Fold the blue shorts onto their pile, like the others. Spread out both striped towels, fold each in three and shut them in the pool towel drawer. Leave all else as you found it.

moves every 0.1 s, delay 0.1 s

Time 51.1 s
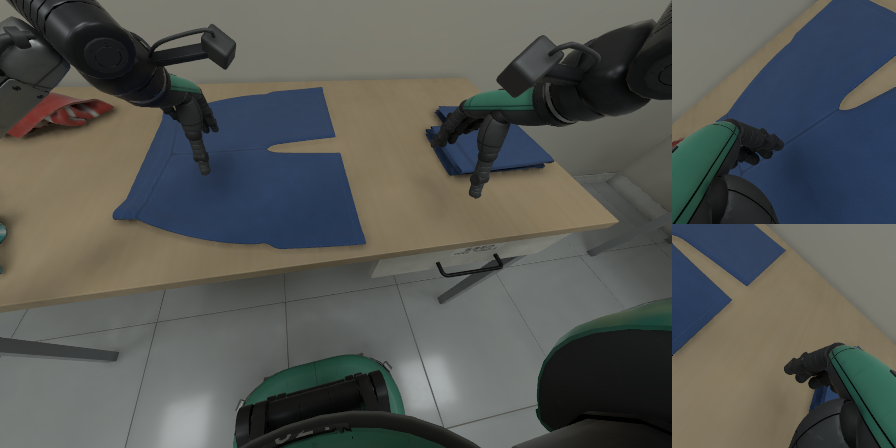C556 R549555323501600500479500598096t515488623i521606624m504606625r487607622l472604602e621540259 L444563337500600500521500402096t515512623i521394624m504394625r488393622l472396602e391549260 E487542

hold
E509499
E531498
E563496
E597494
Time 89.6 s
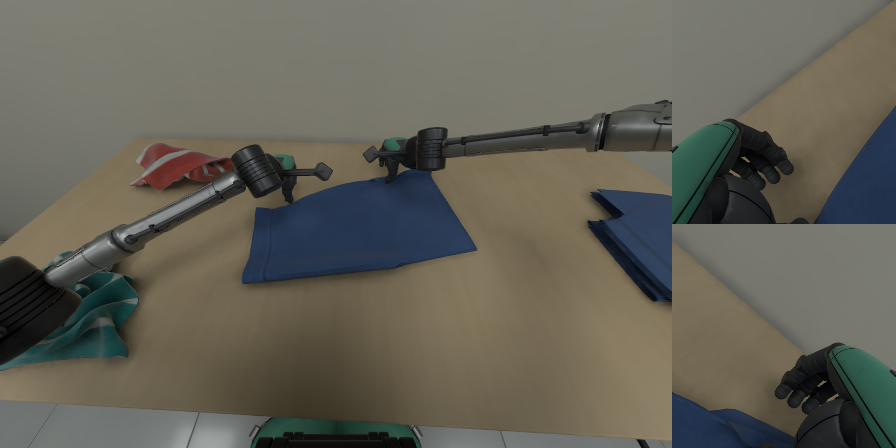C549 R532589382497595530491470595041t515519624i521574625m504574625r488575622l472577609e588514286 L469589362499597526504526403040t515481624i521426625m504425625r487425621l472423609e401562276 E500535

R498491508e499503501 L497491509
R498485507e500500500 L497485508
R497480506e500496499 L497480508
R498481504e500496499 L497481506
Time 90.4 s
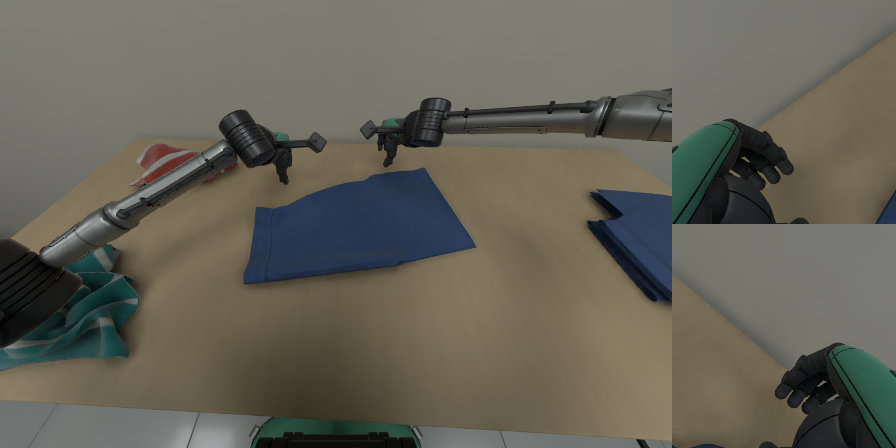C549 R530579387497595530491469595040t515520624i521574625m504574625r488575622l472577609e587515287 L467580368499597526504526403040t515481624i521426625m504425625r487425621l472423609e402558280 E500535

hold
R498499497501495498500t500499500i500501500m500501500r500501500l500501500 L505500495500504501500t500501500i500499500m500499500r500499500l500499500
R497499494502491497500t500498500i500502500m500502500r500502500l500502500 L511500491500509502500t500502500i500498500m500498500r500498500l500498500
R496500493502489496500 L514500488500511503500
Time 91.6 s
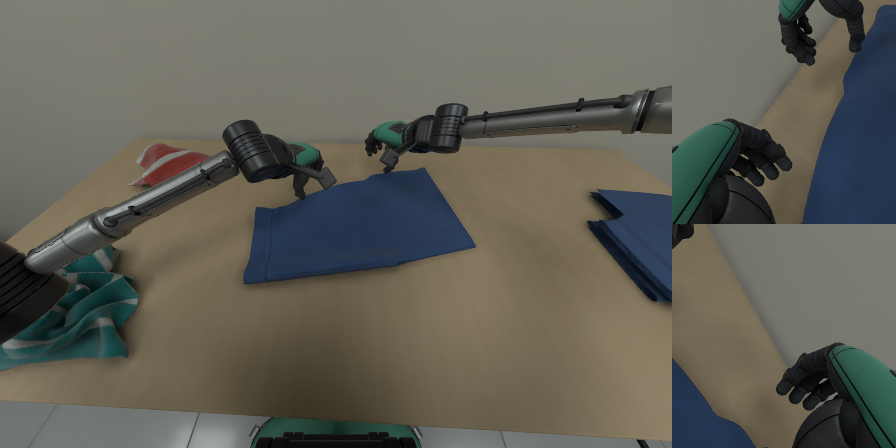C549 R525579379498593537441469574050t515515624i521579625m504580625r488580622l472582609e590508283 L485580353499597526455523414050t514486624i521421625m504420625r487420621l472418609e400556279 E500535

R493500490503483494500t500498500i500502500m500502500r500502500l500502500e495489499 L521500482500517504500t501502500i500498500m500498500r500498500l500498500
R495501491503485494500e493487499 L518500484500515503500
R496498493502487495500e501498499 L516498486500513503500e500497501
R496501493502488495500t500498500i500501500m500501500r500501500l500501500e513519499 L515502486499512503500t500502500i500499500m500499500r500499500l500499500e503499504
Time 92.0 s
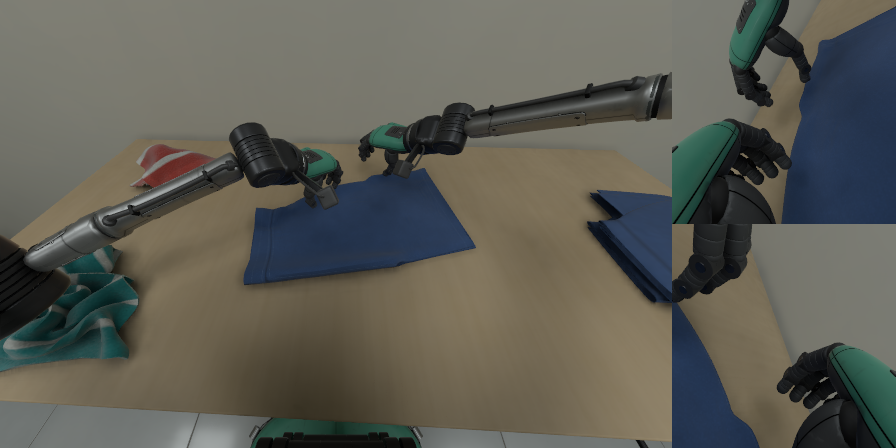C549 R523579376497592540424472559053t514513624i521581625m504581625r488582622l472584609e589505283 L492580346499596527436520426053t515487624i521419625m504419625r487418621l472416609e401555280 E500535

R495502492502485495500e520531498 L518500486499514503500
R495501491503483494500t501498500i500502500m500502500r500502500l500502500e519533497 L520500484500516504500t500502500i500498500m500498500r500498500l501498500
R495500490503482494500e514531498 L520500482500517504500
R495499490503483494500t500498500i500502500m500502500r500502500l501502500e508522499 L520500482500516504500t500502500i499498500m500498500r500498500l500498500
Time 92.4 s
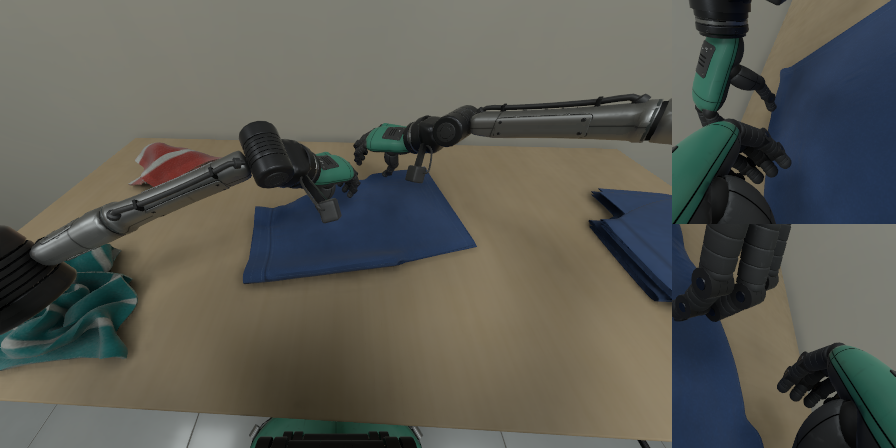C549 R520579372496591542412477541056t515511624i521582625m504583625r488583622l472585609e595514281 L499580340500596527422516440057t515489624i522418625m504417625r487417621l472414609e402554281 E500535

R495500491503484494500e503512500 L519500483500515504500l500499500
R495501492503484494500t500498500i500502500m500502500r500502500l500502500e500506501 L519501483499515504500t500502500i500498500m500498500r500498500l500499500
R495501492503485494500e498502502 L518501484499515504500l500499500
R495501492502486495500t500498500i500502500m500502500r500502500e497500502 L517501485500514503500t500502500i500498500m500498500r500498500l500498500
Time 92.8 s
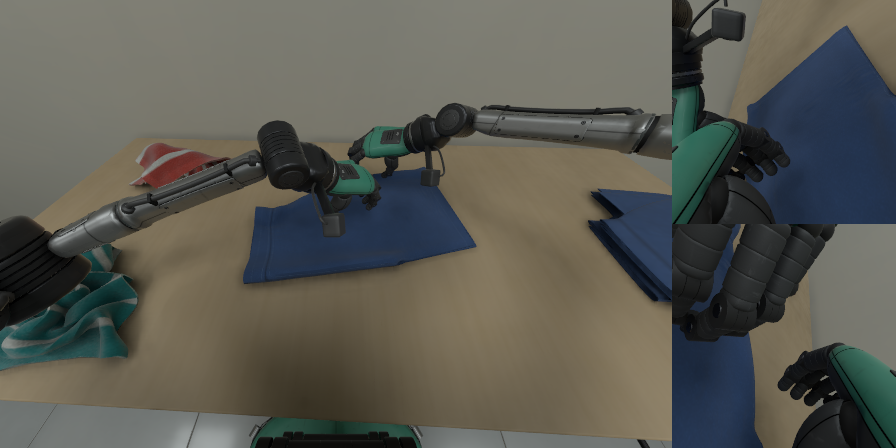C549 R518580368493589545402485516061t515509624i521585625m504585625r488585622l472588609e596520282 L508580332500597526408510462061t515491624i521415625m504415625r487415621l472412609e407553285 E500535

R495501492502487495500e497500502 L516500486500512503500l500499500
R496500493502488496500t500498500i500502500m500502500r500502500l500501500e496498503 L515500487500511503500t500502500i500498500m500498500r500498500l500499500
R497501494502490496500t500498500l500502500 L513501488500510502500t500502500
R497501495501491497500t500498500i500502500m500502500r500502500 L512501489499509502500t500502500i500498500m500498500r500498500l500498500
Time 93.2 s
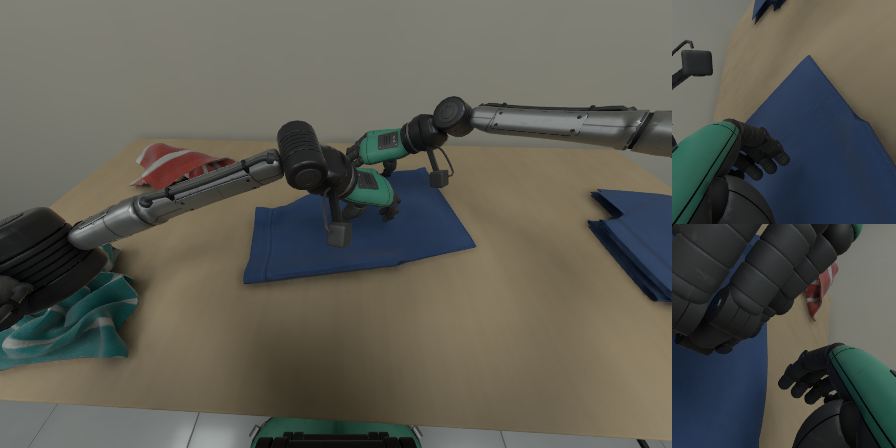C549 R516580366491589546401490500064t515507624i521586625m504587625r488587622l472589609e595520282 L514581327500596526403506476064t515493624i521414625m504413625r487413621l472410609e411552287 E500535

R497501495501492497500t500498500 L510501491499507502500t500502500
R498501496501494498500t500498500i500502500m500502500r500502500l501501500 L509501492500506501500t500502500i500498500m500498500r500498500l500498499
R499501497501496498500 L506501494500504501500
R499502497e498496501 L504501496500502501500
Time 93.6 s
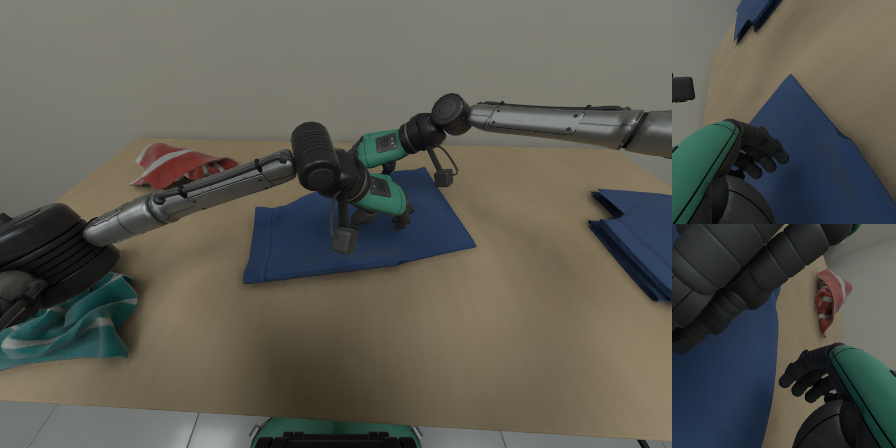C549 R515581364490588546401494489069t515505624i521589625m504589625r487589622l473590609e595521283 L519581323500597526401504487069t515495624i521411625m503411625r487411621l473411609e414552289 E500535

R499503498e498493500 L503502497
R500504498e498496501 L502505497
R500507499 L502508498
R501510499 L502510498
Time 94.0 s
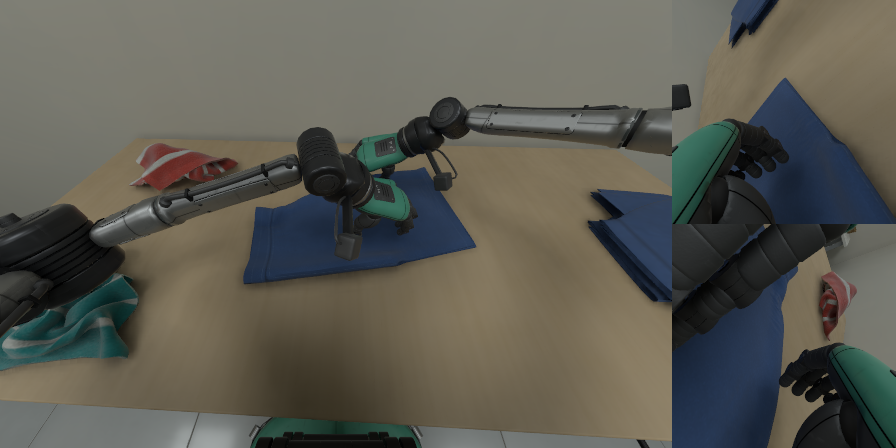C549 R515582363490588546401495488069t515505624i521589625m504589625r487590622l473590609e594519283 L519583322500597526401503488069t515495624i521411625m503411625r487410621l473412609e415553289 E500535

R501512499 L502511498
R500512499 L501512498
R500511499 L501512499
R500510499 L500511499
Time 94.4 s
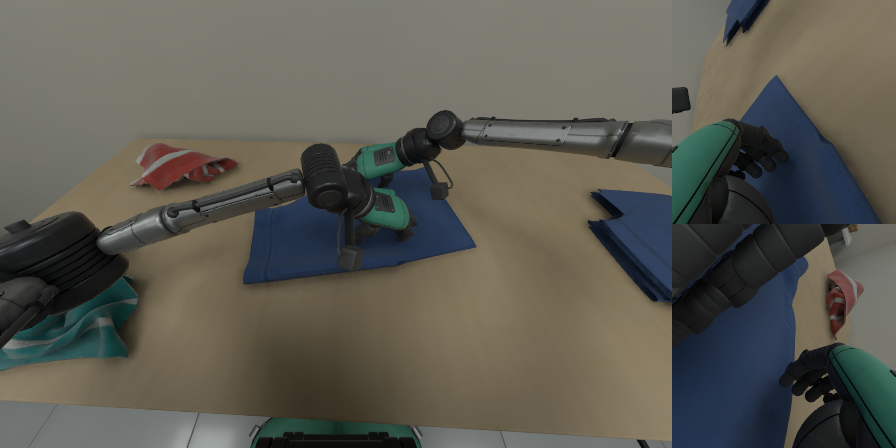C549 R515588363490588546401495488069t515505624i521589625m504589625r487590622l473590609e594522284 L520589321500597526401503487069t515495624i521411625m503411625r487410621l473412609e415555288 E500535

R500509499 L500509499
R500507500 L500507499
R500503500
hold
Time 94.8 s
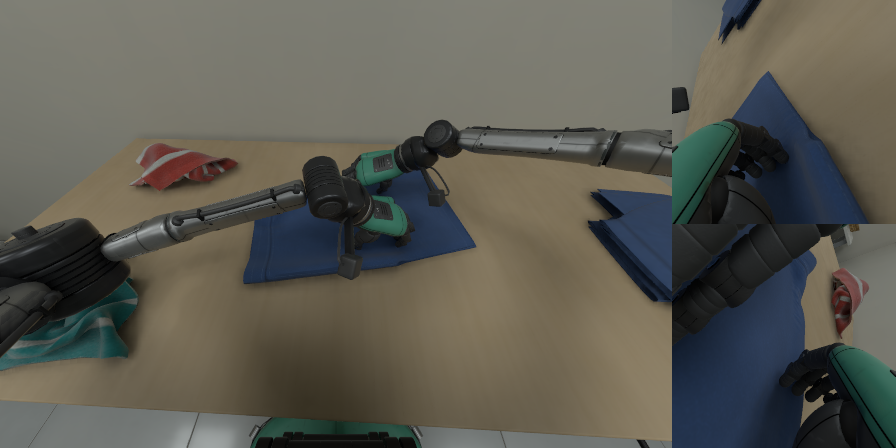C549 R515591363490588546401495488069t515505624i521589625m504589625r487590622l473590609e594523284 L520592321500597526401503488069t515495624i521411625m503411625r487410621l473412609e415557287 E500535

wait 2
R500501500t501499500 L500501500
R500502500 L500502500t500501500
R500503500
R500503500 L500502500
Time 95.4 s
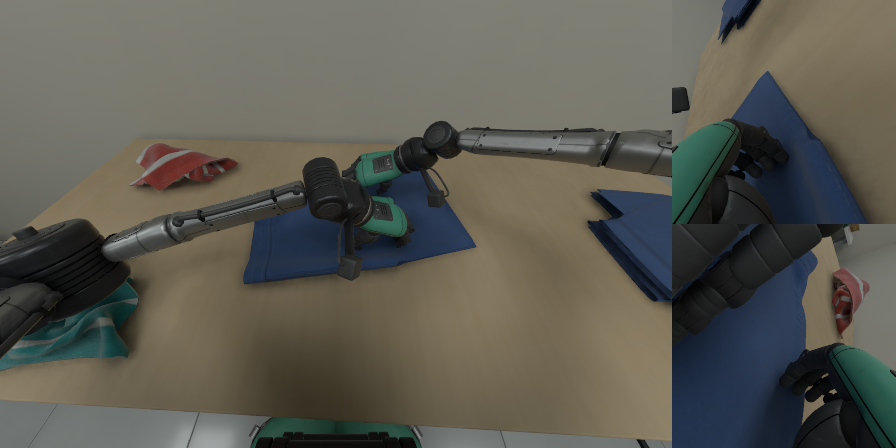C549 R515591363490588546401495488070t514504624i521589625m504589625r487590622l473590609e594523284 L520592321500597526401503487070t515495624i521411625m503411625r487410621l473412609e415557287 E500535

R500503500
hold
L500502501i500499500
Lt501501500
Rt502502500i500498500m500498500r500498500l499500500 Lt501498500i500502500m501502500r501502500l500499500
Rt501507500i500496500r500493500l499495500 Lt501492500i500504500r501506500l500503500
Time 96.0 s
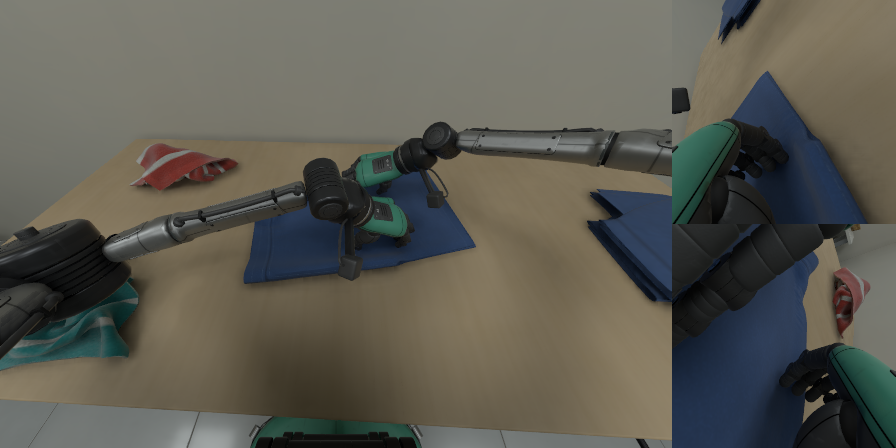C549 R515592363490588547401495488070t514504624i521589625m504589625r487590622l473590609e593523285 L520592321500597526401503487070t515496624i521411625m504411625r487410621l473412609e415557287 E500535

Rt501513500i500493500m500497500 Lt501485500i500507500m500504500
Rt502516500i500491500m500496500r500495500l500496500 Lt501481499i500510500m500505500r500505500l499503500
Rt502515499i500491500m500495499r500496500l500497500 L500502500t502482499i500510500m500506500r500504500l499503500
Ri500493500m500495500r500495500l500495500 Lt501488499i500509500m500506500r500506500l500505500
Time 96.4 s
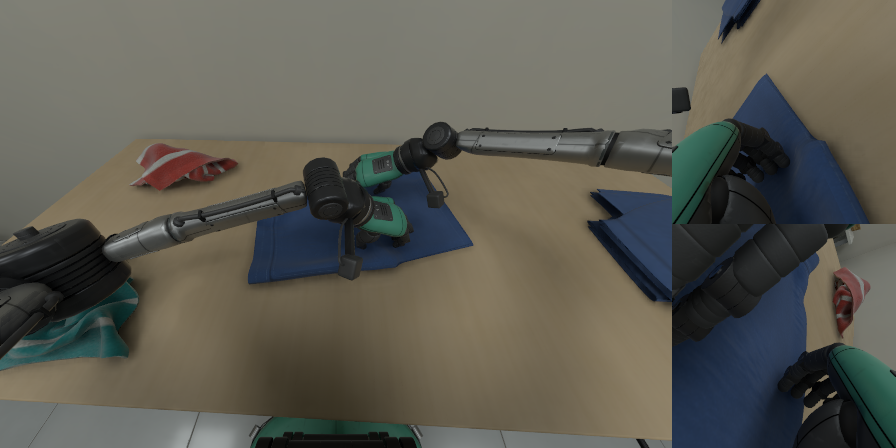C549 R515592363490588547401495488054t513514624i521582625m504585625r488583622l472584609e593523284 L520592321500597526401503487051t514483624i520418625m504416625r488417621l473415610e415557287 E500535

Rt502506500i500495500m500495500r500493500l500494500 Lt501495500m500505500r500508500l500507500
Rt502502500i500496500r500494500l500495500 Lt501499500m500505500r500508500l500507499
Rm500497500r500495500l500495500 Li501505500r500506500l500506500
Rt501500500r500498500l500498500 Lt501500500i501503500r500502500l500502500
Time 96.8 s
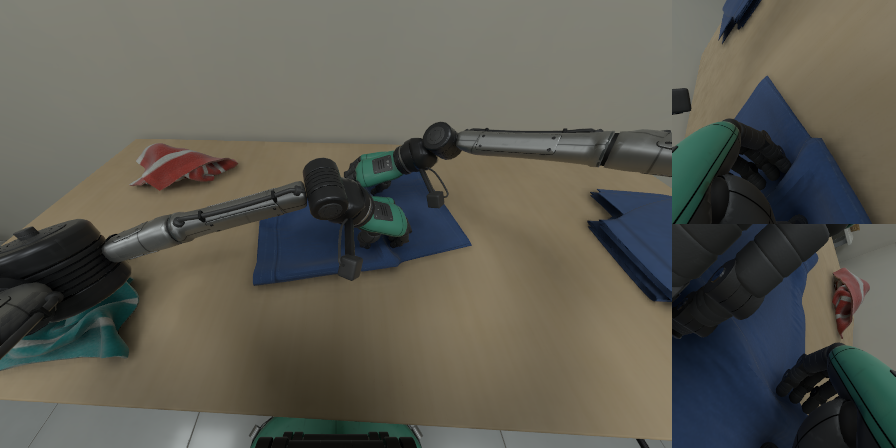C549 R515592363490588547401495488044t514520624i521577625m504579625r488575622l472577609e594523284 L520592321500596526401504487041t514478624i520422625m504422625r488426621l472424609e415557287 E500535

Rt501497500i500501500m500501500r500503500l500503500 Lt501504500i501500500m500498500r500497500l500497500
Rt501494500i500504500m500503500r500507500l500507500 Lt500508501i500496500m500496500r500492500l500493500
Rt501493500i500505500r500508500l500507500 Lt500509501i500496500m500495500r500491500l500493500
Rt502493501m500502500l500505500 Lt501509500i500495500l500494500
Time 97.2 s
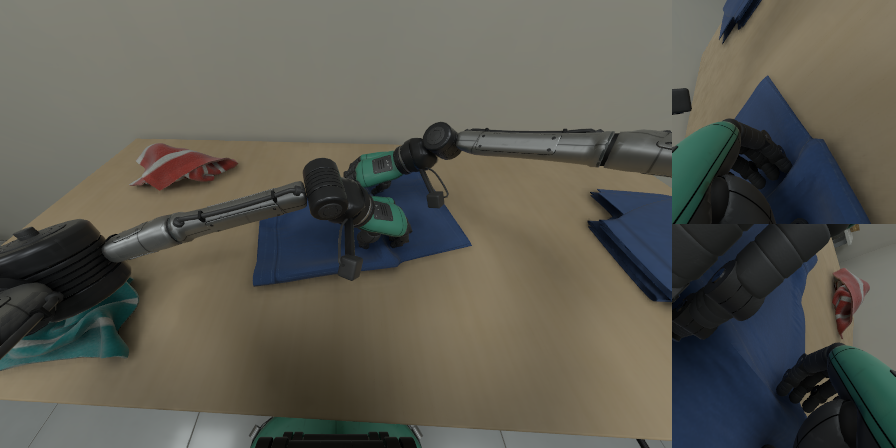C549 R515592363490588546401495488050t513516623i521580625m504581625r488580622l472582610e594523284 L520592321500596526401504487048t514483624i520421625m504420625r488420621l472419609e415557287 E500535

Rt502494501i501503500 Lt501508500i501496500
Rt503495501
Rt503495501 Lt502505500i501498500
Rt502503500i500499500r500495500l500495500 Lt501497500i500501500r500505500l500504500
R501503500t502511499i500495500m500498500r500494500l500494500 Lt501488499i500505500m500503500r500506500l500506500
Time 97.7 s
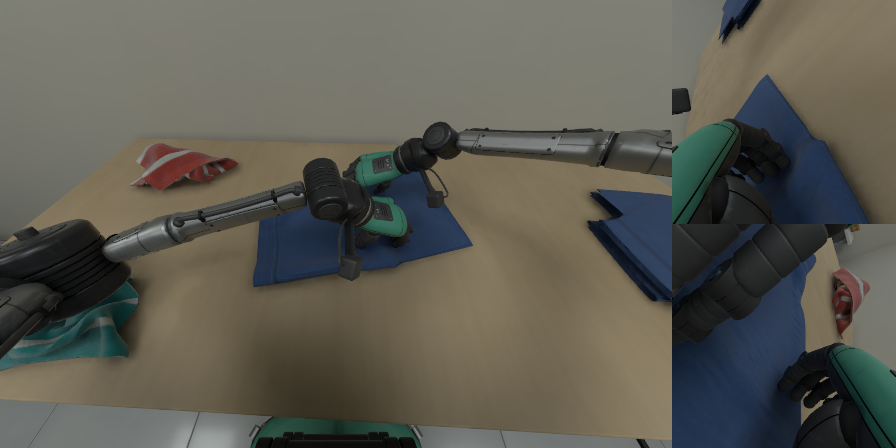C549 R515592363490588547401495488055t514512625i521582625m504582625r487582622l472584610e594523284 L520592321500596526401504487056t514489624i521418625m504418625r488418621l472416609e415557287 E500535

Rt502520497i499490499m500495499 Lt502479497i500510499m500505499
Rt503525495i500487499m500494499 Lt502475496i500513499m500507499
Rt503519496i500489499m500493499r500497500l500497500 Li500512498m500507499r500504500l500504500
Rt502508499m500494500r500494500l500494500 Lt501492499i500508499m500506500r500506500l500506500
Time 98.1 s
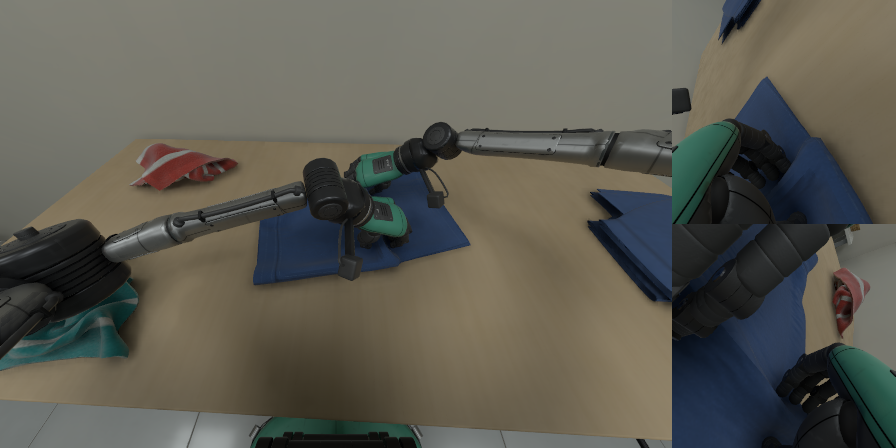C549 R515592363490588546401495488033t515528622i521575625m504577624r488577622l472579610e594523284 L520592321500596526401504487033t515472622i521425625m504423624r488423621l472422609e415557287 E500535

Rt500498502r500493500l501493500 Lt500501501i500505500m500504500r500508500l500507500
Rt500496502i500497500r500494500 Lt500504501i500502500l500505500
Rt500494502i500499501m500500501r500499500l500499500 Lt500506502i500500501r500501500l500501500
Rt500489502i500502501m500502501r500503500l500503500 Lt500510502i501497501m500498501r500496500l500496500
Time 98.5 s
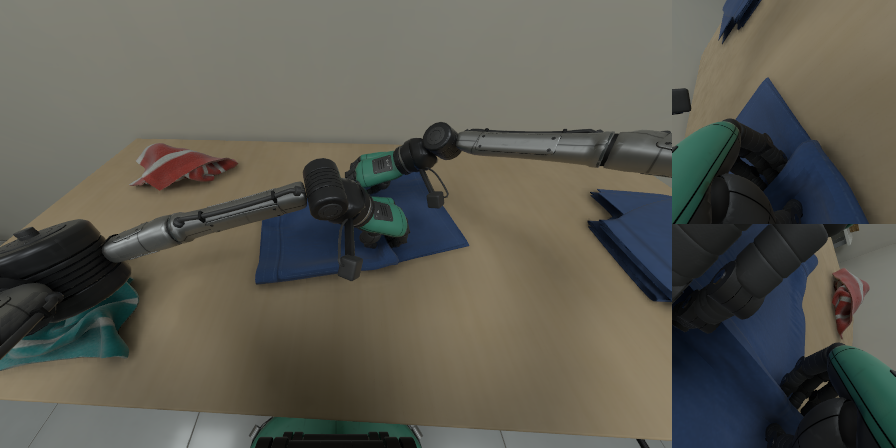C549 R515592363489588546401494488022t516534622i521570624m504571624r488570622l473572610e594523284 L521592321500597526401504487021t516466622i520431624m504429624r488431621l472429609e415557287 E500535

Rt499487502i500504501m500503501r500506500l500505500 Lt499513502i501496501m500497501r500494500l500494500
Rt500488501l500505500 Lt499512502i501495501m500497501
Rt500490501i501504500 Lt500510501i500495500
Rt501491501 Lt500507501i500495500
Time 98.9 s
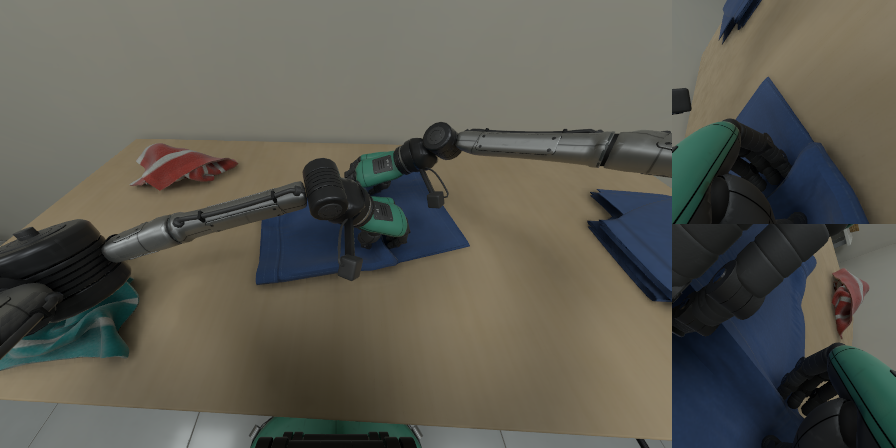C549 R515592363489588546401494488035t514524624i520573626m504574625r488574622l473576610e594523284 L520592321500596526401504487035t515477624i521429625m504427625r488426621l472424609e415557287 E500535

hold
Rt501499501i500498500m500498500r500497499l500499500 Lt501500500i500501501m500502500r500502500l500502500
Rt501508499i500496499r500494499l500494500 Lt501492499i500502500r500505500l500505500
Rt502518497i500492499m500496499 Lt502483497i500507499m500504499
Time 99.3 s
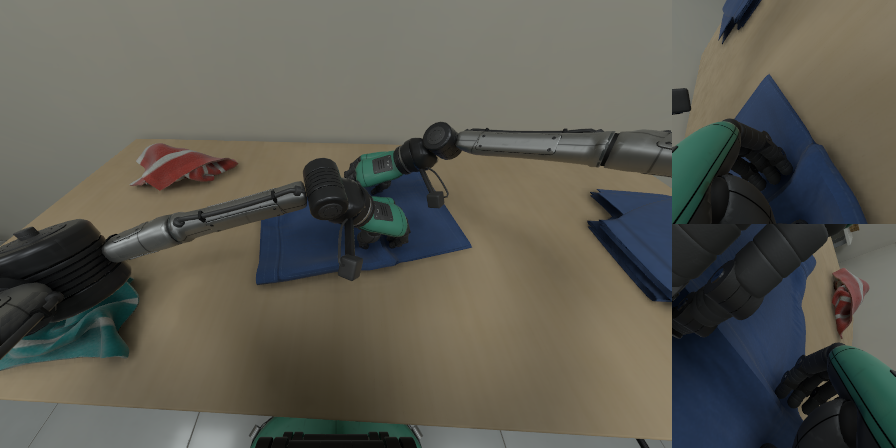C549 R515592363490588547401495488040t514519624i521574625m504573625r488573622l472576610e594523284 L520592321500596526401504487040t514481624i521426625m504427625r488427621l472425609e415557287 E500535

Rt503525493i500487497m500494498 Lt502477495i500511498m500505499r500504500l500504500
Rt503523493i500487498m500493498r500497500l500497500 Lt502479494i500512498m500506498r500503500l500503500
Rt502516495i500489498m500493499r500496500l500496500 Lt502485496i500511498m500506499r500504500l500504500
Rt501509497i500491498r500496500l500496500 Lt501493498m500505499r500505500l500505500
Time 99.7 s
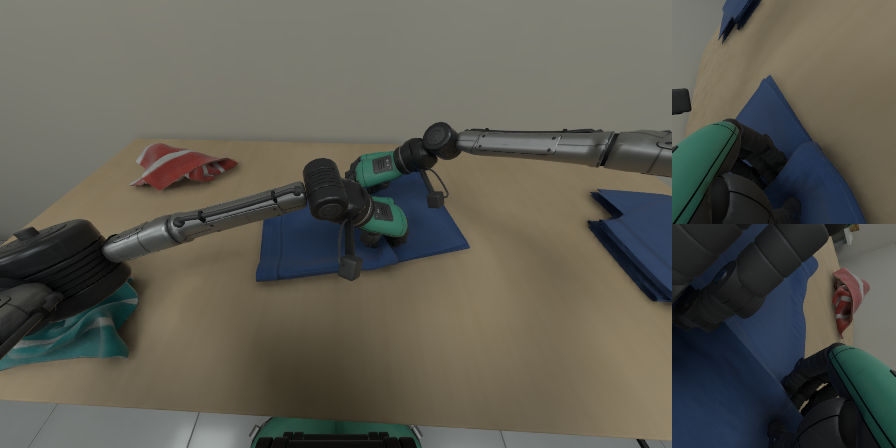C549 R515592363490588546401494488011t516541619i521565624m504567624r488568621l472570610e594523284 L521592321500597526401504488010t516458620i520435624m504433624r488432621l472430609e415557287 E500535

Rt501508498i500491498m500495499r500496500l500495500 Lt500498500m500504500
Rt501510497i500490498m501494499r500496500 Lt500496499i500508499m500504500r500504500l501504500
Rt502511496i500489498l500497500 Lt501495498
Rt502515494i499487497m500494499r500497500l500498500 Lt501491497i500510498m500505499r500503500l500503500
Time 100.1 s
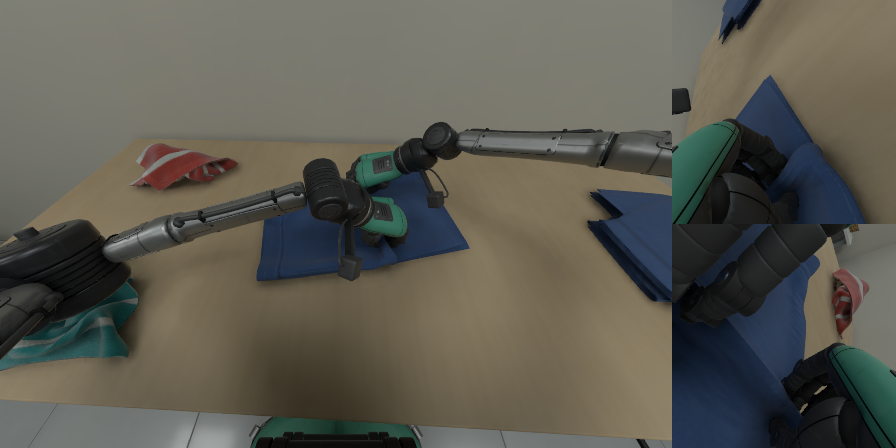C549 R515592363489588546401494488008t515541621i521564624m504564624r488564621l472565610e594523284 L521592321500597526401504487007t516458620i520436624m504436624r488437621l472435609e415557287 E500535

Rt503518492i499485495m500493498r500497500l500497500 Lt502485494i500514496m500507498r500503500
Rt503521491i499484495m500492498 Lt502482492i500515495m500507498l500502500
Rt504523489i500483494m500492498r500498500l501498500 Lt503479490i500517494m500508497r500503500l500502500
Rt504524488i500482494m500491497r500498500l501498500 Li499518494m500509497l500502500
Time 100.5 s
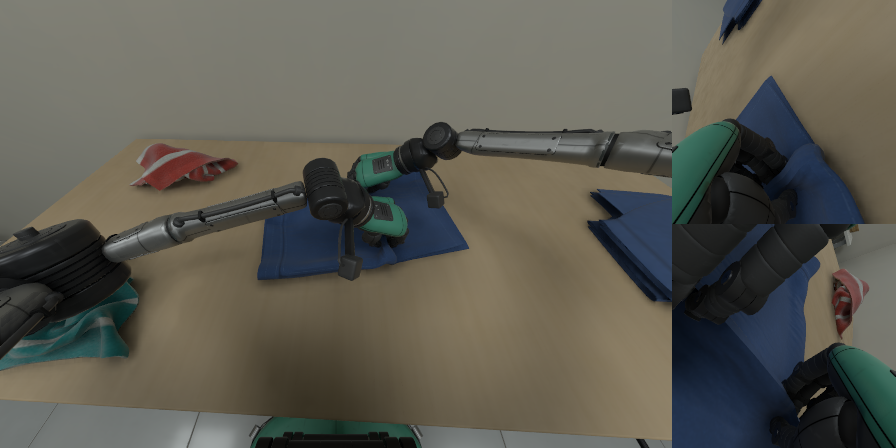C549 R515592363489588546401494488005t515542621i521562625m504562624r487560621l472562610e594523284 L521592321500596526401504487002t516455620i521437625m504439625r488440622l472438609e415557287 E500535

Rr500497500l500497500 Lt503479489i499519493r500503500l500502500
Rt504525487i499482493m501490496 Lm501510496r500503500l500502500
Ri498481493m501490497r500497500 Lt504478489i500520493m501510496r500503500l500502500
Ll500502500
Rl500499500 Lt504478488r500503499
Rt505526486i500480493m500490496r500498500 Lt504477488i499521492m500511496r500503499l500502500
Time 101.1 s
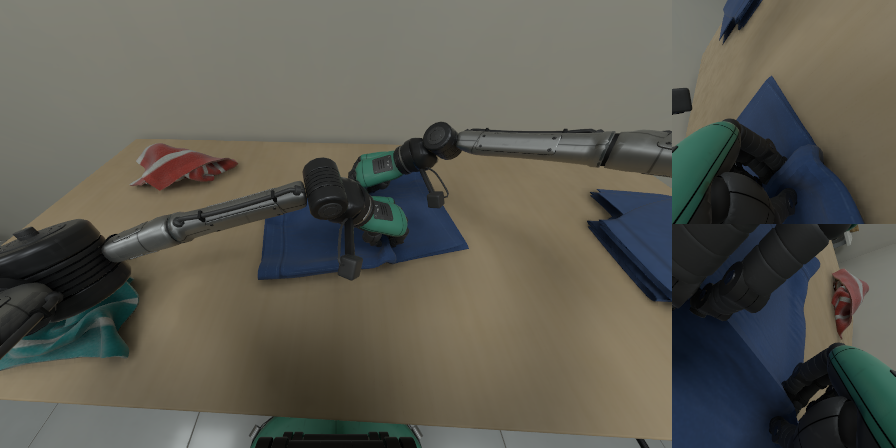C549 R515592363489588546401494488004t515542622i520562625m504560625r487557622l472559610e594523284 L521592321500596526401504487001t516455621i521438626m504440625r488442622l472442609e415557287 E500535

Rt505527486l500499500
Rm500490496 Lt504476487
Ri500480492l500499500 Lm501511495r500503500l500501500
R501503501t505528486m501489496r500498499e498497501
R501501501l501499500 L499500500
R501498501i500479492 L499498500i499521492
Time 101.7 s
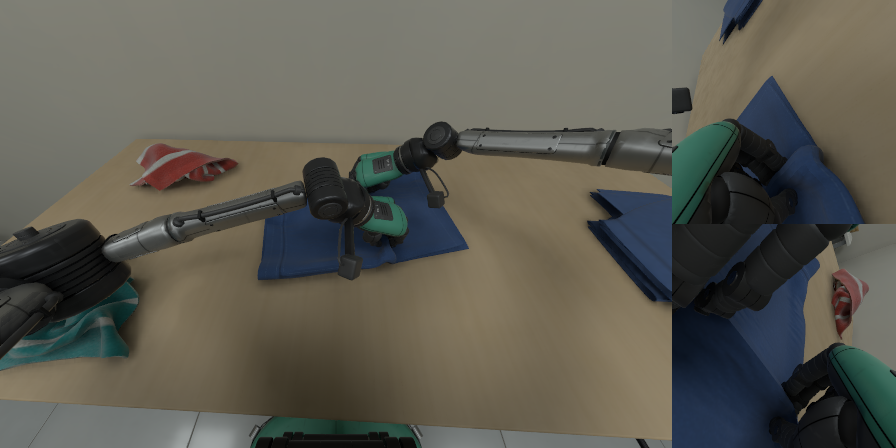C549 R515591363489588546401494488004t515542622i520561625m504560625r487556622l472557610e593523285 L521592321500596526401504488001t516455621i521438626m504440626r487444623l472444609e415557287 E500535

R500495501500499499500t504528485m500488495r500498500l500499500 L500494500t504475487m501512495
R500491501t504529485 L501491499500500501500
R500488500500500499500l500499500 L501488499i499522491r500503499l500501500
R500487500i498479491r501498500 L500487499500500501500
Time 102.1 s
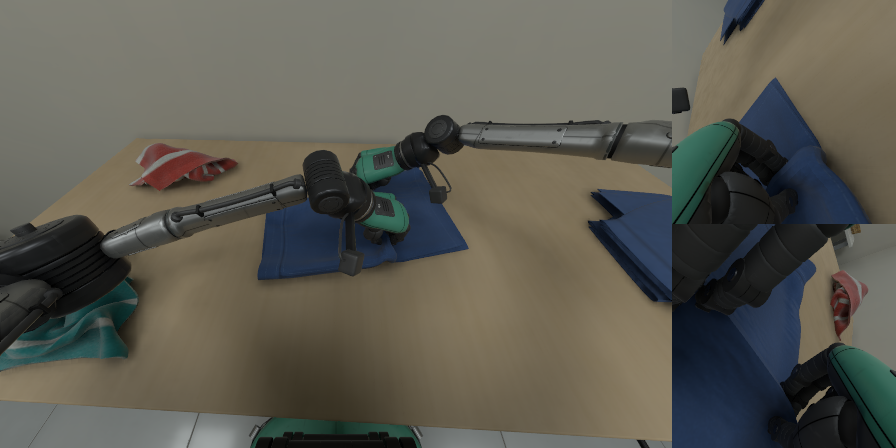C549 R515589363490588546401495487003t516542622i522561626m504559625r487554622l472556610e593521284 L520589321499597526401503488000t516455621i521438626m504441626r487445623l472444609e416556287 E500535

R500487500 L500486499t504474486
R500486500500500499500i499478491 L500486499
R500484500500501499500 L500484499
R500482500 L500482499500501500500
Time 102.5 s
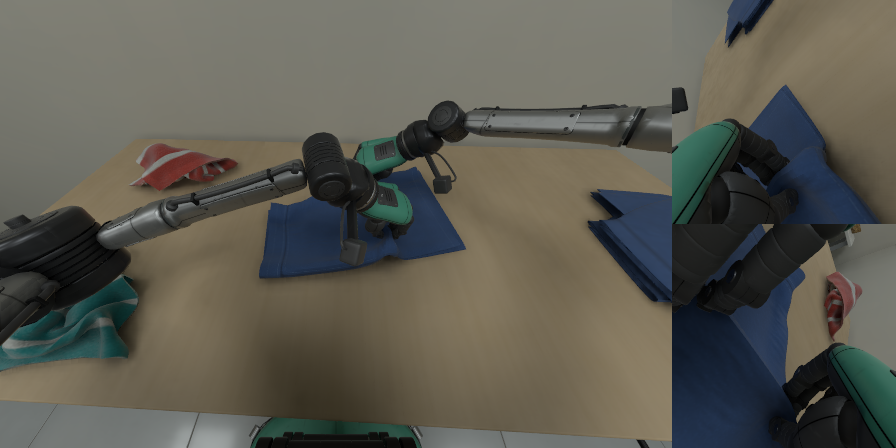C549 R515583362491588546401497488003t515542622i519561626m504559625r488554622l473555610e593518283 L520583321499597526401502487000t516455621i522438626m504440626r487445623l472445609e416553289 E500535

R500480500500501499500l500499500 L499480499500502501500
R500478500500501499500 L499478498
R500476500500502499500 L499476498500502500500e500486504
R500474500 L498475498500502500500
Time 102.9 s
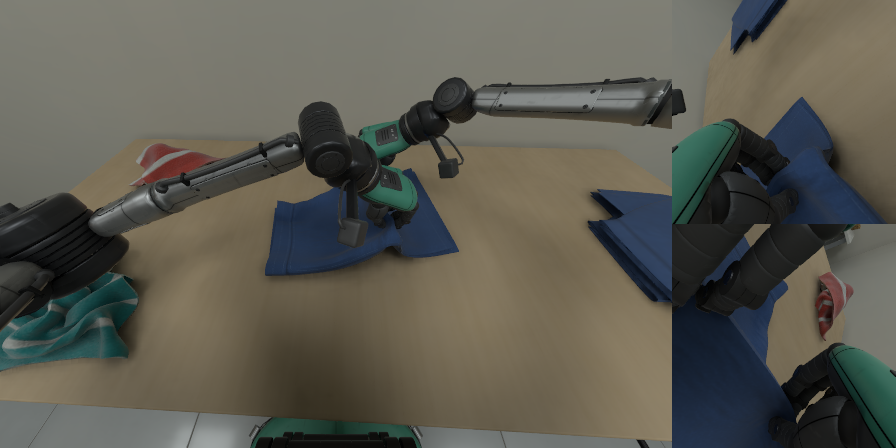C549 R515575362493588546401498489003t515542623i519561626m504559625r488554622l472554610e594513282 L520575321498597526401501489000t516455621i522438626m504441626r487445623l472445609e417550290 E500535

R500474499501502499500 L498474499500502500500
R500474499500503499500 L498475498499502501500
R500475500 L498476498499502501500
R501477500500502500500 L498477499500502500500m500512494
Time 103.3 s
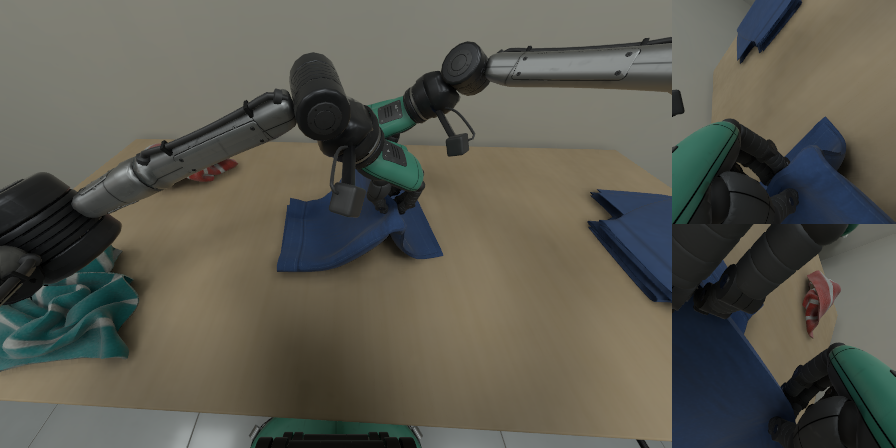C549 R516564362496589546400499493003t515542623i519561626m504559625r488554622l472554610e594507280 L519564320499597526400500493000t516455621i522438626m504441626r487445623l472445609e417544292 E500535

R501479500501502500500 L498479499
R500481500501502499500 L498481499500501501500
R500484500 L498484498500501501500
R500488500500501500500 L499489499500501500500
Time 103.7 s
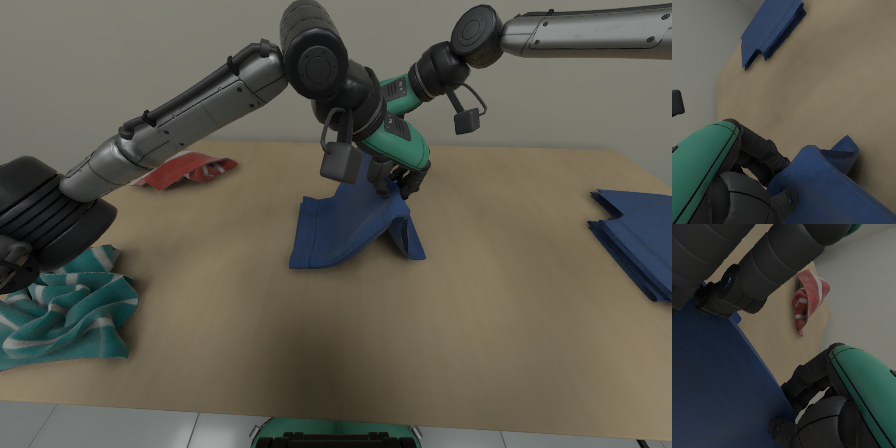C549 R516556362498588547400500495003t515542623i519561626m504559625r488554622l472554610e593503279 L518556320499597526400500495000t516455621i522438626m503441626r487445623l472445609e418540293 E500535

R500493500 L500494499
hold
R500499501
L500500499
hold
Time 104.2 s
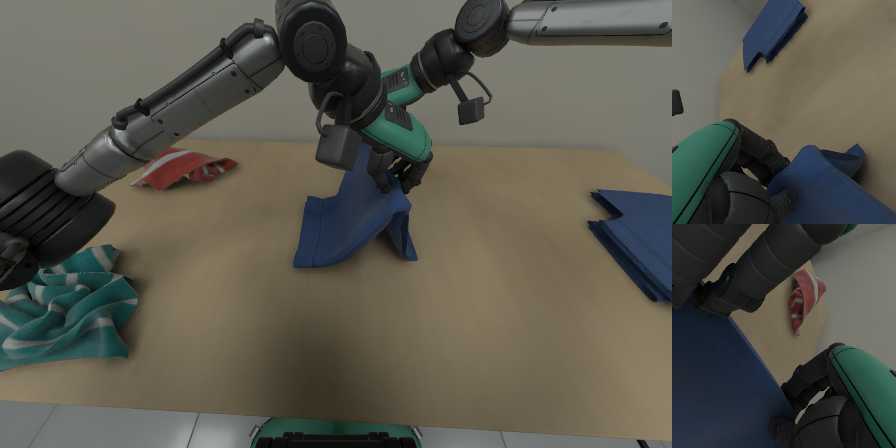C549 R516554362498588547400500496003t515542623i519561626m504559625r488554622l472554610e593502278 L518554320499597526400500495000t516455621i522438626m503441626r487445623l472445609e419539293 E500535

hold
R500495500500501500500 L499496499500501500500
R500491500500502500500 L498491499500502500500
R500487500500503500500e500498499 L497486499500503500500
R501484500500503500500 L497484499500503500500
R501482501500504500500t504530484 L496482500500503500500
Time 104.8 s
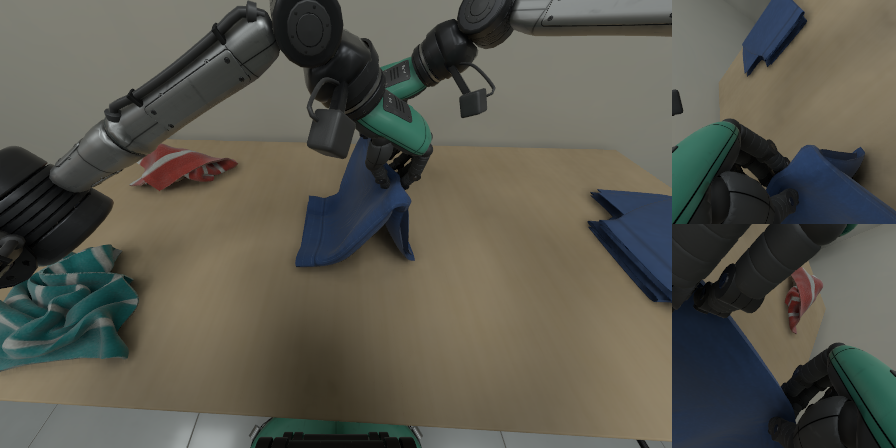C549 R516550362499589547400500498003t515542623i519561626m504559625r488554622l472554610e593501278 L517551320500597526400500498000t516455621i522438626m503441626r487445623l472445609e419538293 E500535

R501480501501504500500 L496481500500504500500
R501478500501504500500 L495479499500505500500
R501477500500505500500 L495478499500505500500
R501476501500505500500 L495476500500504500500
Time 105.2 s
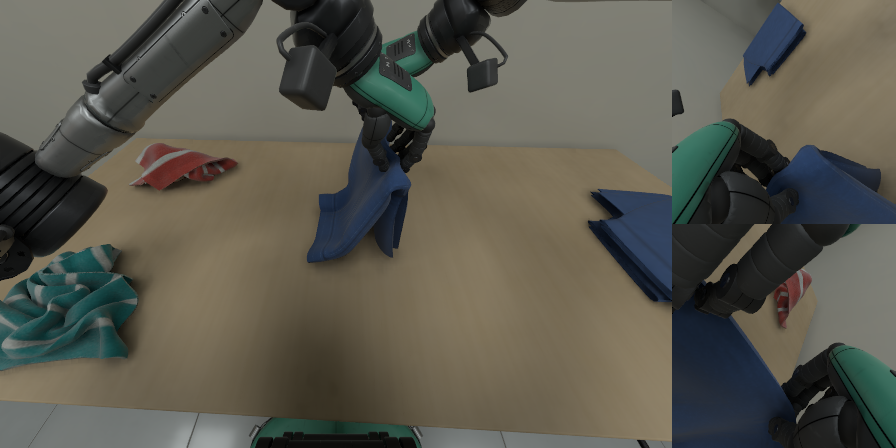C549 R517541362502588547400500504003t515542623i519561626m504559625r488553622l472554610e592496275 L515542320501597526400500505000t516455621i522438626m503441626r487445623l472445609e419534294 E500535

R502477501500505500500e499495498 L495476500500504500500e501486501
R502476500500505500500e499496498 L494477500500505500500
R502477500500505500500 L494477500500505500500
R501478501500505500500 L495478499500504500500
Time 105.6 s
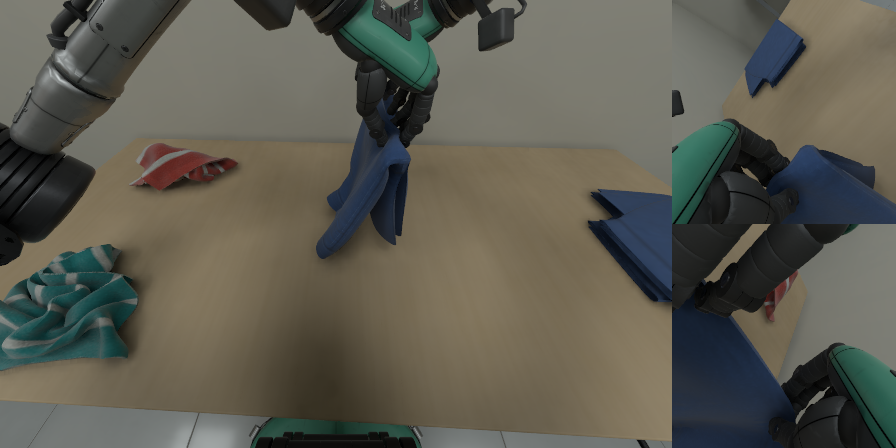C549 R518532362505589546401500511003t515542623i519561626m504559625r488553622l472554610e592494274 L513532321503597525401500512000t517455621i522438626m503441626r487445622l472445609e420529294 E500535

R501479501501504499500 L495479499500504500500
R501481500501504499500 L496481499500504500500
R502482501500504500500 L496483499500503500500
R502485501500503500500 L497486500500503500500
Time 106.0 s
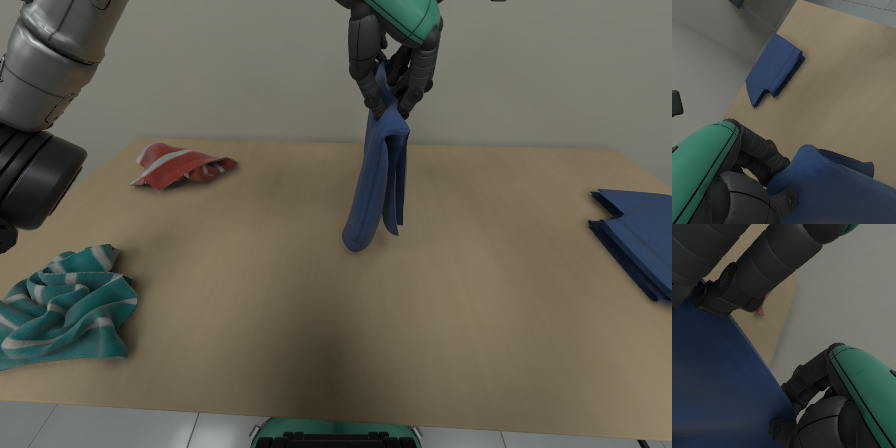C549 R518524362508588546401500516003t515542623i520561626m504559625r488553622l472554610e590491273 L511524321505597525401500517000t517455621i522438626m503441626r487445622l472445609e421526295 E500535

R501488501500502500500 L497489499
R501493501 L499493499500501500500
hold
R500499501501501500500 L500499499
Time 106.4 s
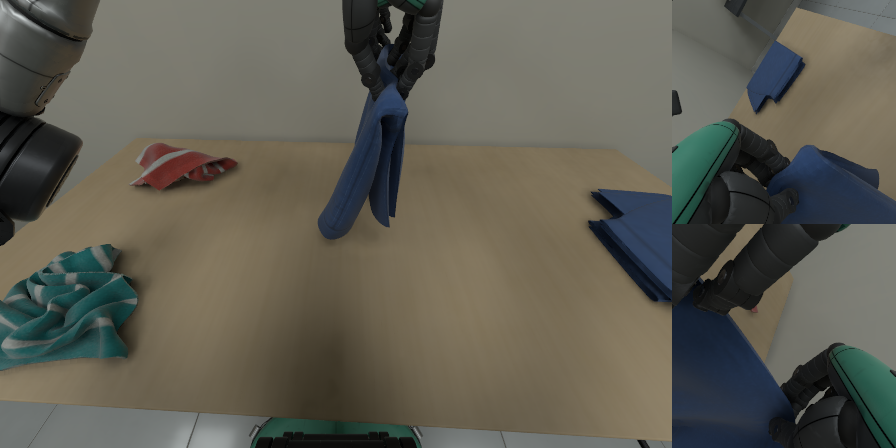C549 R519520362509589545402500519003t515542623i520561626m504559625r488553622l472554610e589489273 L510520321505597525402500520000t517454621i522438626m503441626r487445623l472445609e422523295 E500535

hold
hold
hold
B499499500
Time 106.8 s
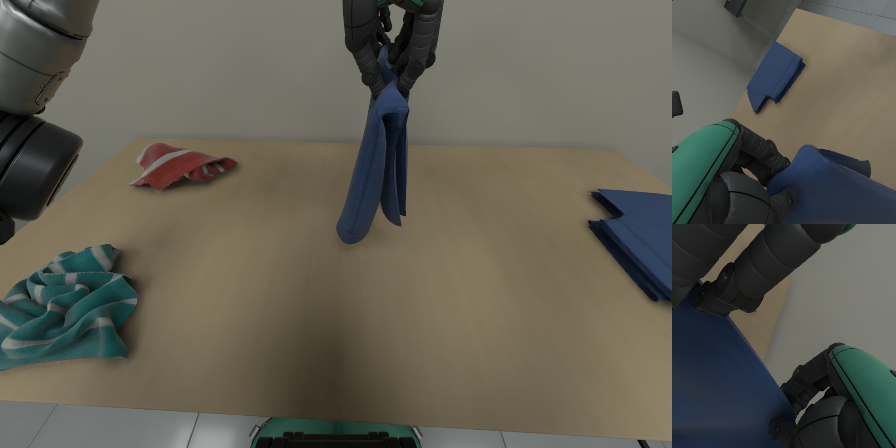C549 R518520362509588546402500520003t515541623i520561626m504559625r488553622l472554610e589489272 L510520321505597525402500520000t517454621i522438626m503441626r487445623l472445609e423523295 E500535

R501500501500500500500 B496494501
B489485502
B482475503
B477468504
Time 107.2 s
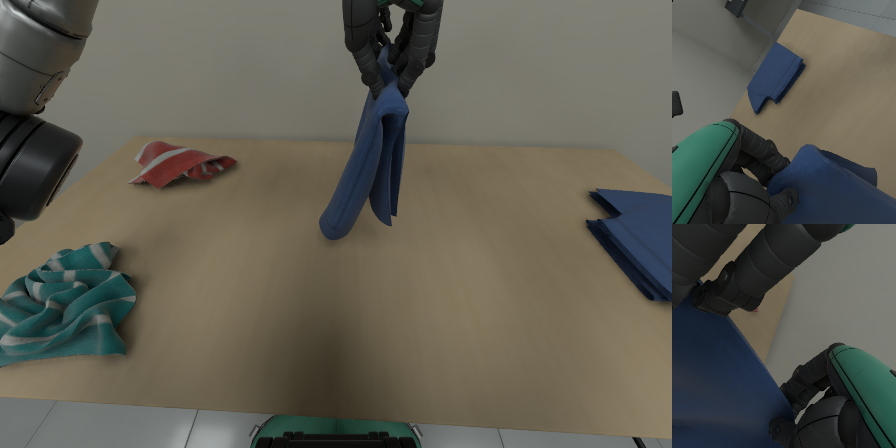C549 R519520362510589545402501520003t515541623i520561626m504559625r488553622l472554610e592489270 L510520321506597525402501520000t517454621i522438626m503441626r487445623l472445609e425523292 E500535

R505497497 B474463504
B472460504
B471460505
B473463505
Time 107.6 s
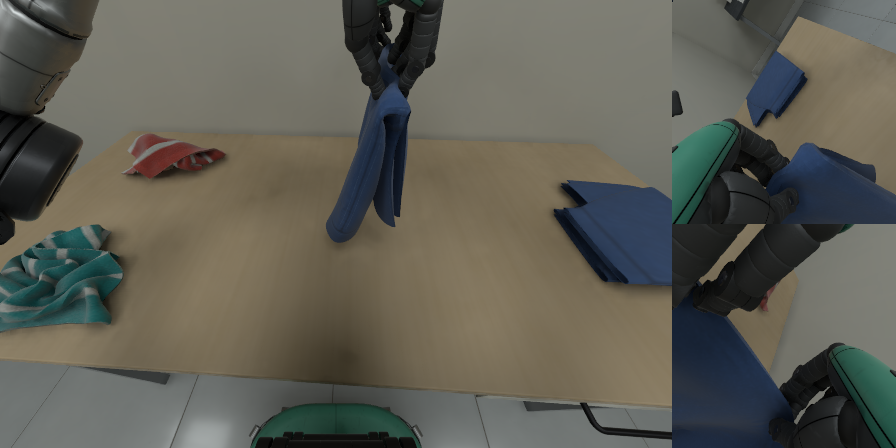C549 R519520362509588546402500520003t515542623i520561626m504559625r488553622l472554610e591489271 L510520321505597525402500520000t517455621i522438626m503441626r487445623l472445609e424523293 E500535

B477467504
B482474503
L498501501500500500500 B488483502
L497501501 B495492501
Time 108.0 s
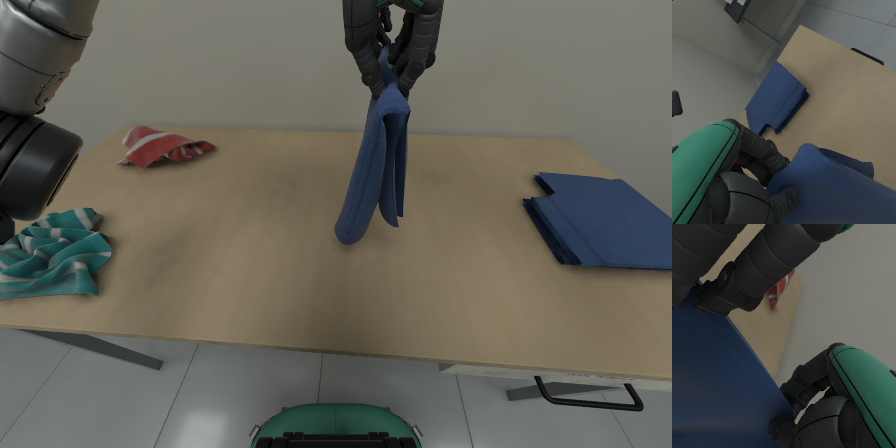C549 R519519362509588546402500520003t515542623i520561626m504559625r488553622l472554610e588489273 L510520321505597525402500520000t517455621i522438626m503441626r487445623l472445609e422523295 E500535

B499496501
B499493502
B498486504
B497479505
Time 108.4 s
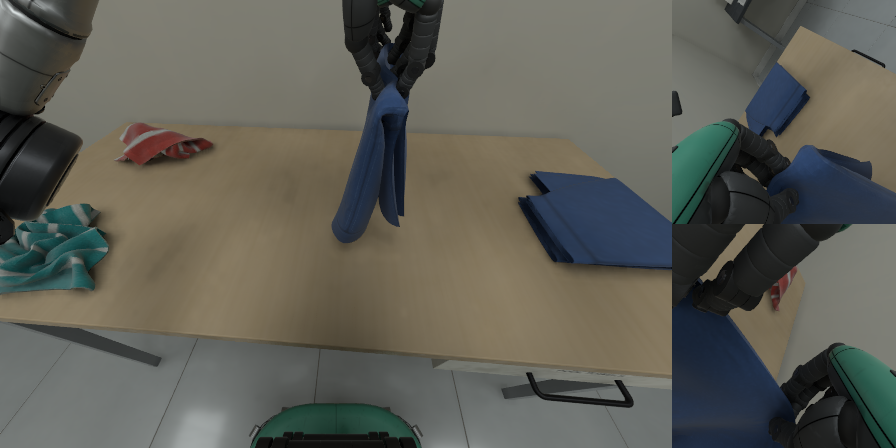C549 R519520362510589545402501520003t515542623i520561626m504559625r488553622l472554610e591489272 L510520321506597525402501520000t517455621i522438626m503441626r487445623l472445609e424523294 E500535

B496473506
B495467508
B495462510
B494457512
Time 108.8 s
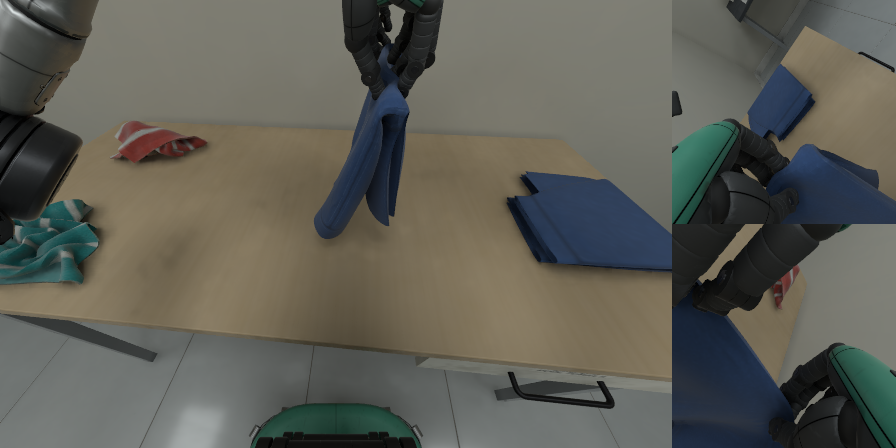C549 R519519362509588546402500520003t515542623i520561626m504559625r488553622l472554610e591489272 L510520321506597525402500520000t517455621i522438626m503441626r487445623l472445609e425523294 E500535

B494453512
B493449513
B493445514
B493442515
